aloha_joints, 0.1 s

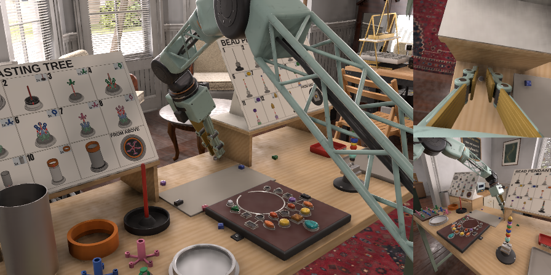R joints 15 57 61 -32 59 91, 1003 -416 38, -1 -47 -88, -100 0 1, 20. Torso joints 33. Base. Camera 7 457 559, 72 -60 -34, -65 -76 -2
[0.257, 0.999, 1.056, -0.564, 1.033, 1.593, 0.11, 0.033, 0.000, 0.000, 0.000]

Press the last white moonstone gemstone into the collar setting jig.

[0.259, 1.003, 1.063, -0.570, 1.020, 1.599, 0.11, 0.033, 0.000, 0.000, 0.000]
